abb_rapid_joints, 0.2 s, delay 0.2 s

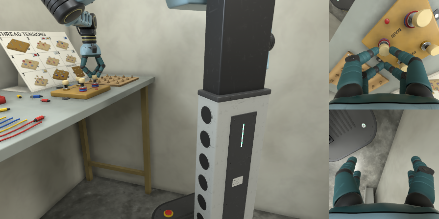R joints -11 5 -11 25 -53 -1 89, 134 -260 528, 22 -1 -98, 88 -42 20, 112, tips 19 -66 131, 19 66 131, -19 66 131, -19 -66 131. L joints 1 59 -16 107 56 -87 -64, 386 371 916, 0 0 -100, -6 100 0, 17, tips 20 17 130, 19 -17 130, -19 -5 126, -19 5 126. Torso joints 830. Base. Camera -653 503 1076, 86 -40 -31, -43 -91 -1
T_ROB_R: MoveAbsJ [-11.4,4.7,-10.6,24.9,-52.9,-1.0,89.4], vmax, fine, tool0;
T_ROB_R: g_MoveTo 111.7;
T_ROB_R: Set_thumb [18.6,-65.9,131.1];
T_ROB_R: Set_index [18.6,65.7,131.2];
T_ROB_R: Set_middle [-18.6,65.7,131.2];
T_ROB_R: Set_ring [-18.6,-65.8,131.2];
T_ROB_L: MoveAbsJ [0.8,58.9,-16.0,107.4,56.0,-86.9,-63.7], vmax, fine, tool0;
T_ROB_L: g_MoveTo 17.4;
T_ROB_L: Set_thumb [20.0,16.6,129.7];
T_ROB_L: Set_index [18.6,-16.9,130.5];
T_ROB_L: Set_middle [-18.6,-4.9,126.4];
T_ROB_L: Set_ring [-18.6,4.8,126.3];
Set_torso [829.7];
Set_base [0.0,0.0,0.0];

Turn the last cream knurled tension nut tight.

T_ROB_R: MoveAbsJ [-11.2,4.5,-9.8,24.6,-53.3,-0.7,89.1], vmax, fine, tool0;
T_ROB_R: Set_thumb [18.6,-65.8,131.2];
T_ROB_R: Set_ring [-18.6,-65.7,131.2];
T_ROB_L: MoveAbsJ [1.1,59.0,-16.4,107.5,56.1,-86.8,-67.9], vmax, fine, tool0;
T_ROB_L: g_MoveTo 2.5;
T_ROB_L: Set_thumb [18.7,-9.4,116.7];
T_ROB_L: Set_index [20.6,22.0,105.5];
T_ROB_L: Set_middle [-18.6,20.9,108.4];
T_ROB_L: Set_ring [-18.6,-20.1,108.3];
